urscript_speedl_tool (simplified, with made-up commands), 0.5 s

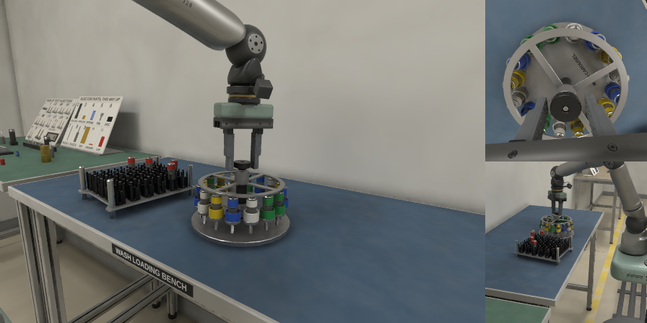R 3 112 507, 0 100 0, -90 0 -43, 45. Camera 243, 1 21 98, 100 -3 0

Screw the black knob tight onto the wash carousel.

speedl(in_tool([-0.001, -0.001, 0.000, 0.01, 0.00, -2.09]), a=5)
rq_move(150)
